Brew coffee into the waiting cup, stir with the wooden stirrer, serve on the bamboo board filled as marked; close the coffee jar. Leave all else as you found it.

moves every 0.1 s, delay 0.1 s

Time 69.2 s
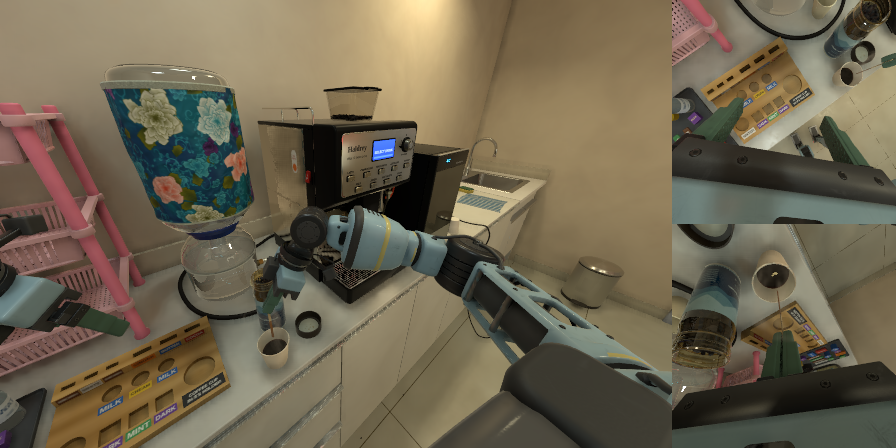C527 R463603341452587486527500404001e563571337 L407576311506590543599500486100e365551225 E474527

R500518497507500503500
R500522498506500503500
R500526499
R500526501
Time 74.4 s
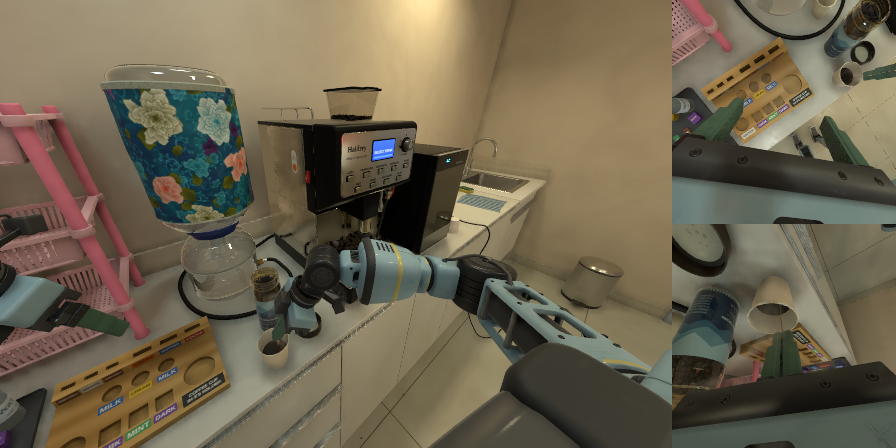C527 R465621336449586494527510404001e567580335 L407576311506590543599500486100e365551225 E474527

R481500511
R491500521
R505500522
R515500516
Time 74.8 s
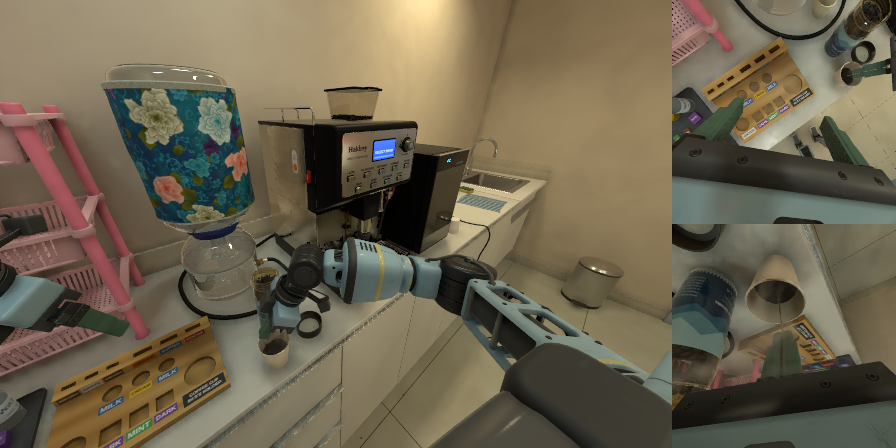C527 R459621343449586494527510404001e563580335 L407577311506590543599500486100e365551225 E474527

R513500500
R505500485e507497500
R500500486
hold
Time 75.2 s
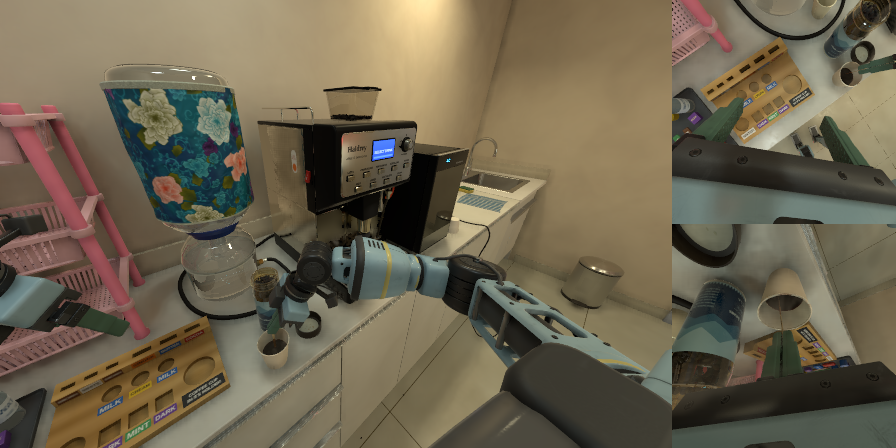C527 R462621341449586494527510404001e566579335 L407576311506590543599500486100e365551225 E474527

hold
hold
R500483500
R500466500
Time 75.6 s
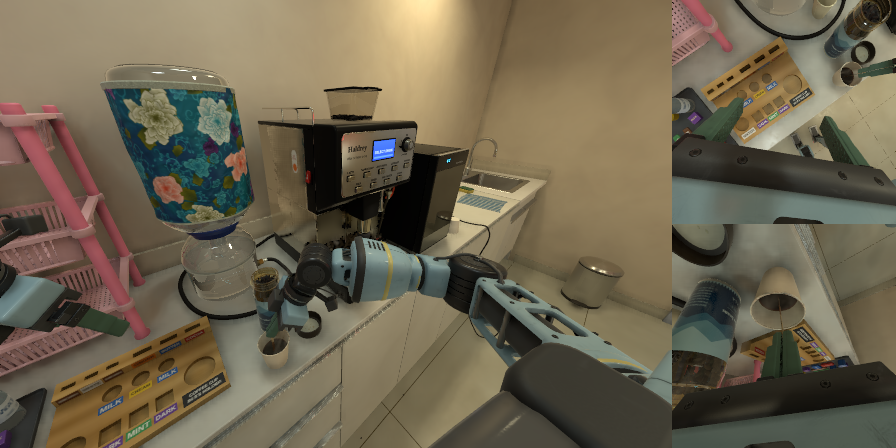C527 R463620340449586494527510404001e566578335 L407577311506590543599500486100e365551225 E474527

R500459500
R502463501
R511471511501499502500
R522481523503499505500
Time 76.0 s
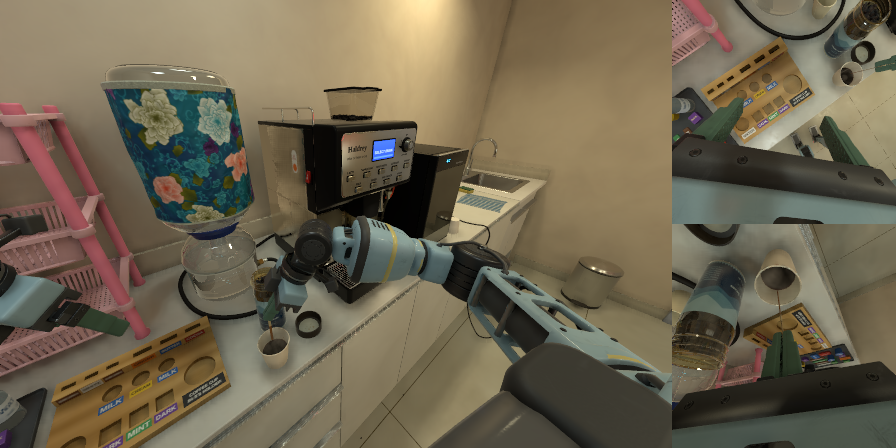C527 R465602342448585495528511405001e568571337 L407577311506590543599500486100e365551225 E474527

R533493533504499509500
R539503539504498511500e546505488
R540508543505497511500
R534508545506497512500
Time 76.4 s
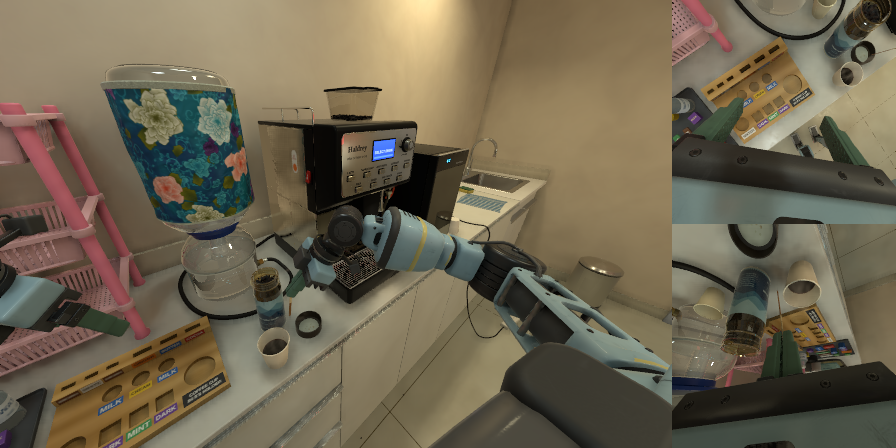C527 R481602359436577499528522407001e586573332 L407576311506590543599500486100e365551225 E474527

R513511548507497514500
R490514549508497516500
R467515540507498514500
R450514529506498512500
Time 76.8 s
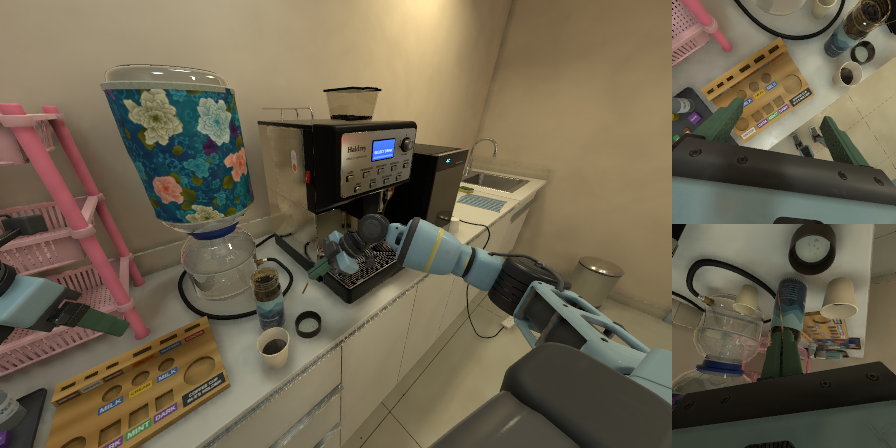C527 R479607379421561503525537411001e583582330 L406577311506590543599500486100e365551225 E474527

R441512520505498510500
R442511515505499508500e446511505
R453507510504499506500
R467504506502499504500
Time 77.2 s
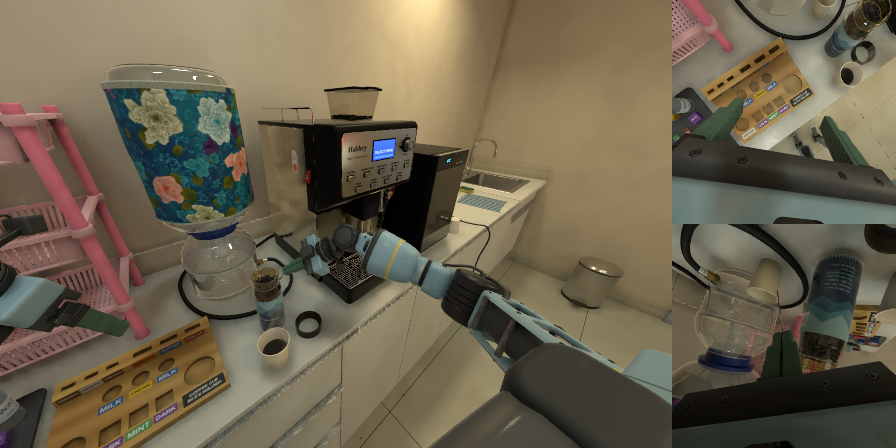C527 R458612386414551504523546414001e561587333 L407576311506590543599500486100e365551225 E474527

R482503502501500502500
hold
hold
hold
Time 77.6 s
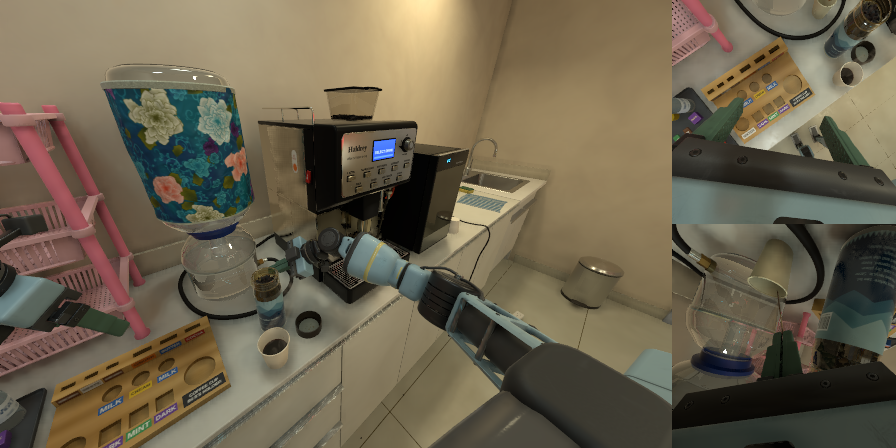C527 R452613387413549505522547415001e556588333 L407576311506590543599500486100e365551225 E474527

R496508504
R493516508500500501500
R492518507
R493516507
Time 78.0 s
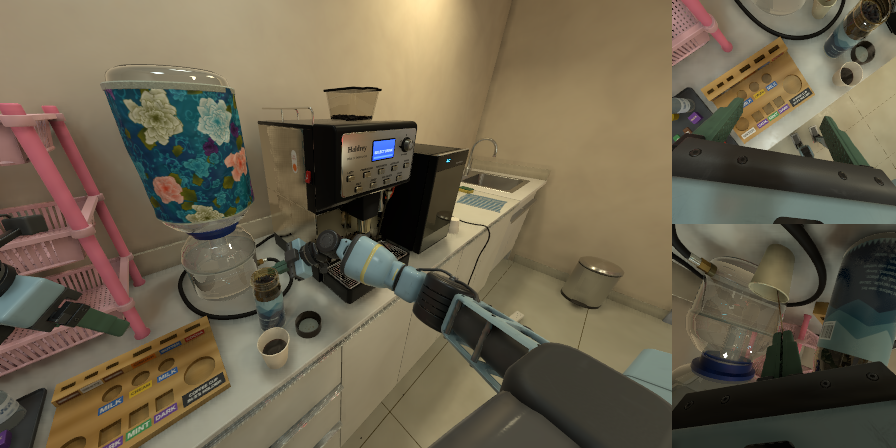C527 R450618389412548505522547415001e551590331 L407577311506590543599500486100e365551225 E474527

R493515507
R493516506
R494516506
R495514506
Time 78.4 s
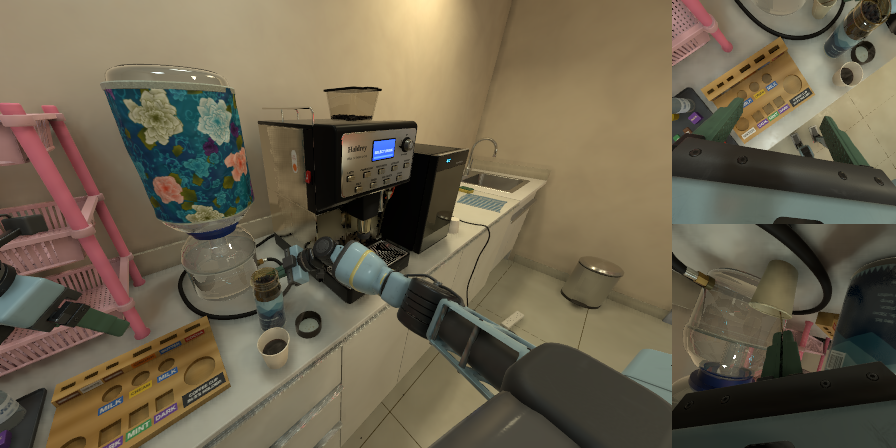C527 R447625392412548504522547415001e542591330 L407576311506590543599500486100e365551225 E474527

R497508503
R499502501501500500523
hold
hold
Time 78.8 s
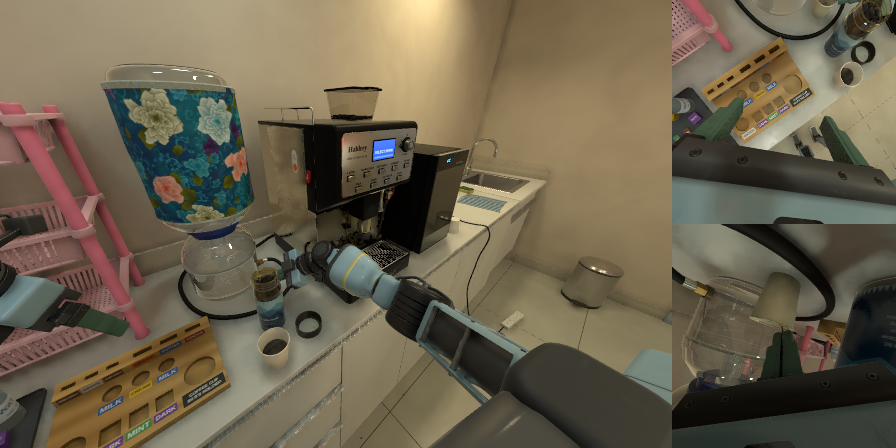C527 R446627394412548505522548415010e539591329 L407576311506590543599500486100e365551225 E474527

hold
hold
hold
R514492499
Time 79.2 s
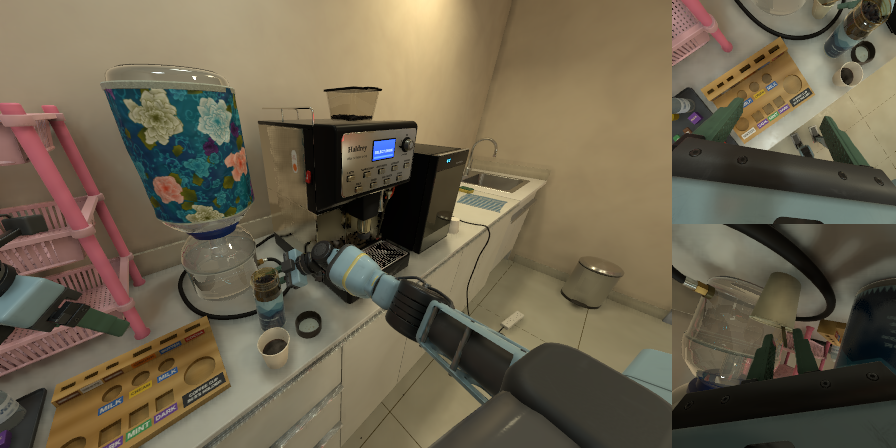C527 R446628393412548505522548415024e539591329 L407577311506590543599500486100e365551225 E474527

R528485496500500499500
R537485489501497496500
R539487480503494493500e551492505
R539488475504492490500
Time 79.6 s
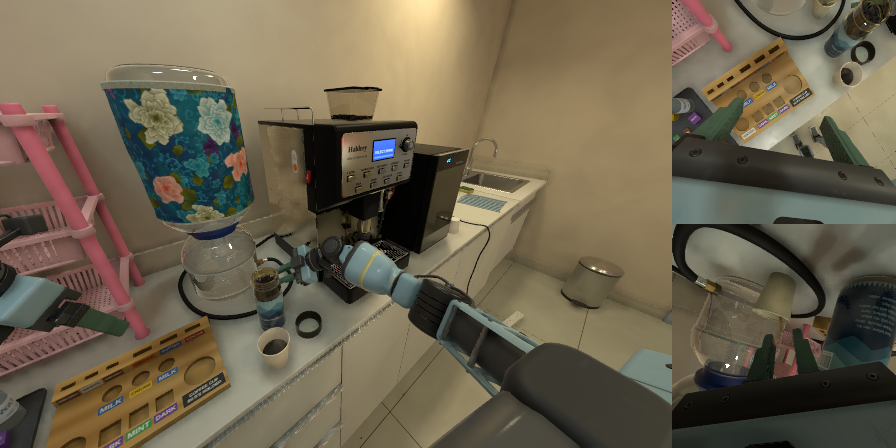C527 R458622390414552503526548416024e560590331 L407576311506590543599500486100e365551225 E474527

R538488473504491489500
R538490471504490489500
R536490472505490488540
R528492477505490488540
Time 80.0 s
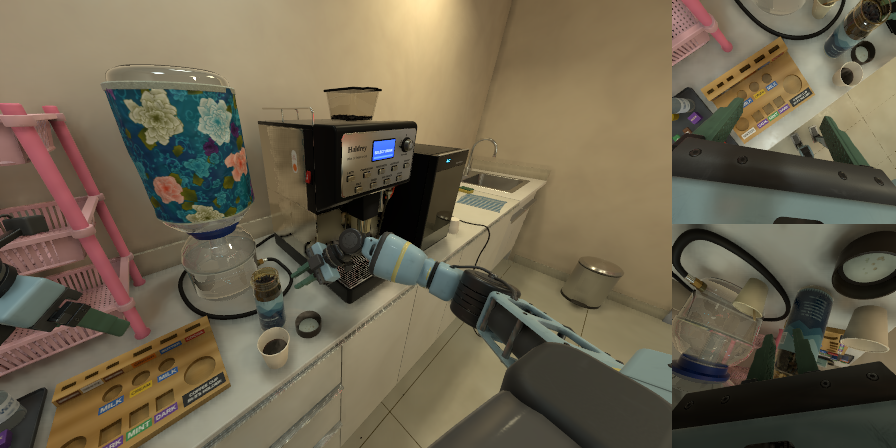C527 R475617378424565497544548424024e578584331 L406577311506590543599500486100e365551225 E474527

R520495482505489487540
R515497485505489486540
R513497487505489487540
R513498487505489487529
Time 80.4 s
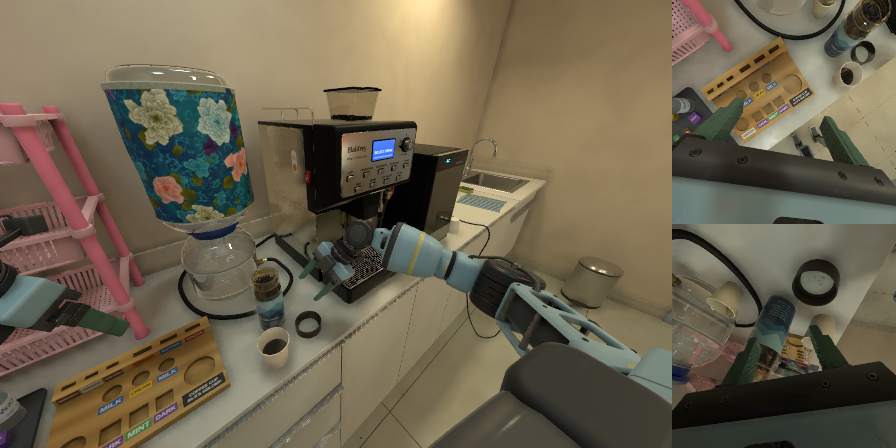C527 R484615370439579492564543437078e580578332 L406577311506590543599500486100e365551225 E474527

R513497486506489486500
R513497486506489487500
R513497487506489487500
R513497487505490486500e496486504
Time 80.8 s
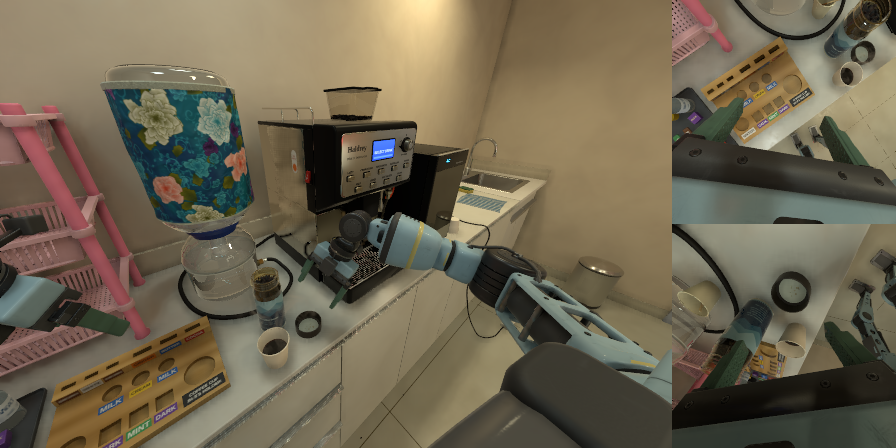C527 R489614364458590491581533452100e580574334 L406577311506590543599500486100e365551225 E474527

R512496487505490486500
R512497487505489487500
R512497487506489487500
R513496487506489487500
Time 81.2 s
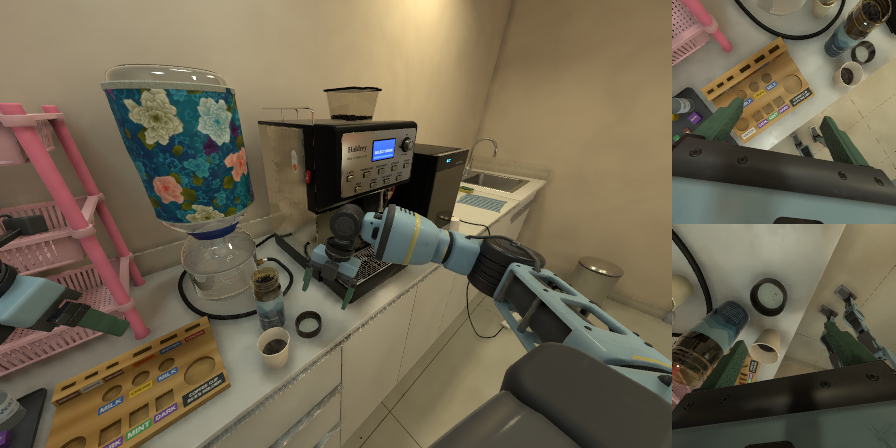C527 R496612357481598494594516471100e577568335 L407577311506590543599500486100e365551225 E474527

R513496488505490487500
R511496490504492489500
R508497492504493491500
R504498495502496495500
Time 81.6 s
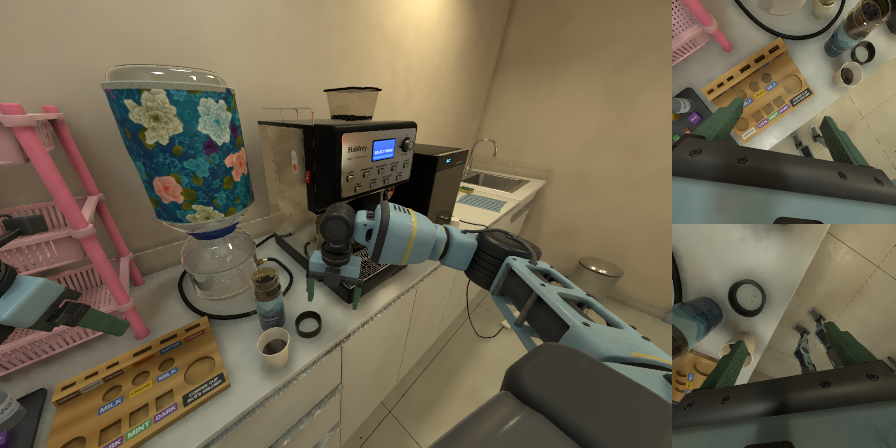C527 R500610353497600499598503483100e575565336 L407577311506590543599500486100e365551225 E474527

hold
hold
hold
E508502
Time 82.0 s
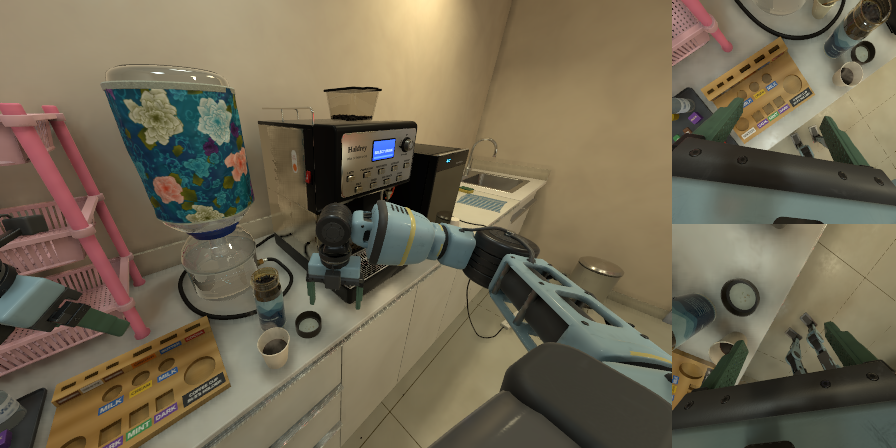C527 R501610352500600500599500485100e575565336 L406577311506590543599500486100e365551225 E474527

E528507
E559515
E592523
E620530
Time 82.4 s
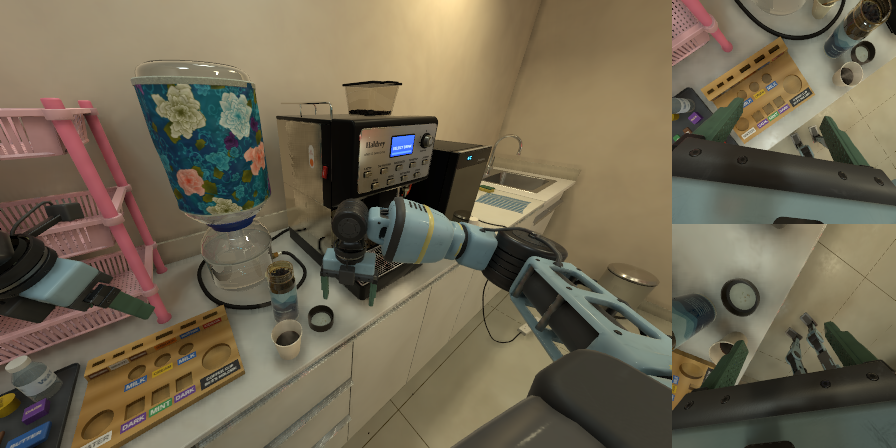C530 R526609349500600500594500465100e596564318 L426575328515590541594500466100e367550253 E486530

E638535
E644536
E637534
E617529
